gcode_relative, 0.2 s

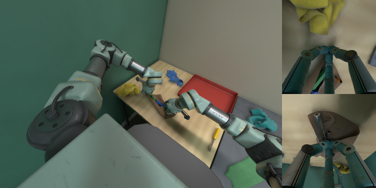R 453 126 37, 17 37 -91, -79 60 10, 0, tips 0 -7 148, 4 3 147, -7 4 147. L 479 334 35, 16 37 -92, 70 61 37, 2, tips 0 8 148, 7 -5 147, -9 -5 146. Base. Camera 85 51 591, 49 41 -77, 64 -77 0

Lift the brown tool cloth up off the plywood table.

T2 G91 G1 X0.0 Y0.0 Z0.0 A0.0 B0.0 C0.0 S0.0
